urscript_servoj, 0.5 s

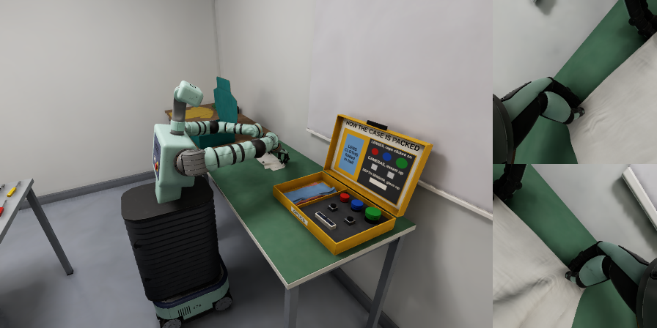R joints 103 19 -91 53 -133 66 -130, 694 28 814, 0 0 -100, 100 1 0, 0, tips 13 35 103, 18 47 105, 3 48 104. L joints 78 49 -59 78 70 -75 71, 694 195 814, 0 0 -100, -100 0 0, 0, tips 14 -35 103, 17 -47 104, 4 -48 104. Torso joints 155. Base. Camera -69 -1199 1556, 34 82 -46, 91 -41 -4
servoj([1.7960, 0.3278, -1.5890, 0.9172, -2.3225, 1.1509, -2.2661]) # right
rq_move(255) # right
set_thumb([0.013, 0.035, 0.103]) # right
set_index([0.018, 0.047, 0.105]) # right
set_middle([0.003, 0.048, 0.104]) # right
servoj([1.3544, 0.8512, -1.0262, 1.3532, 1.2240, -1.3019, 1.2313]) # left
rq_move(255) # left
set_thumb([0.014, -0.035, 0.103]) # left
set_index([0.017, -0.047, 0.104]) # left
set_middle([0.004, -0.048, 0.104]) # left
set_torso([0.155])
set_base([0.000, 0.000, 0.0000])

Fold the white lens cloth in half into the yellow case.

servoj([1.7954, 0.3275, -1.5897, 0.9173, -2.3249, 1.1490, -2.2627]) # right
rq_move(179) # right
set_thumb([0.012, 0.020, 0.105]) # right
set_index([0.017, 0.058, 0.106]) # right
set_middle([0.003, 0.059, 0.105]) # right
servoj([1.3546, 0.8496, -1.0260, 1.3507, 1.2213, -1.2998, 1.2300]) # left
set_thumb([0.014, -0.039, 0.101]) # left
set_index([0.017, -0.044, 0.103]) # left
set_base([0.000, 0.000, 0.0002])
